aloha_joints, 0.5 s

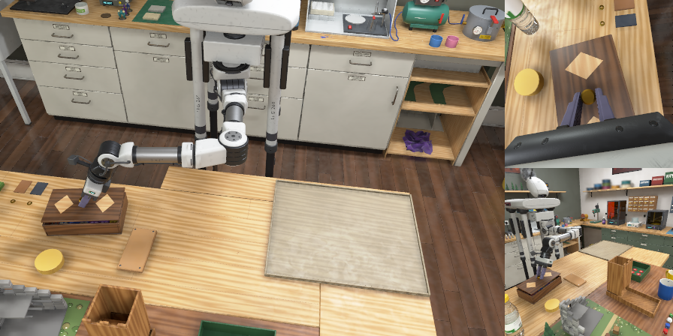R joints -15 92 88 94 87 60 0, 718 -404 93, 9 -52 -85, -98 -18 0, 25. Torso joints 635. Base. Camera 1599 209 1137, -73 -6 -68, -12 99 3
[-0.261, 1.611, 1.537, 1.647, 1.525, 1.049, 0.008, 0.23, 0.635, 0.000, 0.000, 0.000]

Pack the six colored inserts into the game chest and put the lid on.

[-0.260, 1.609, 1.544, 1.650, 1.539, 1.038, 0.006, 0.00, 0.635, 0.000, 0.000, 0.000]
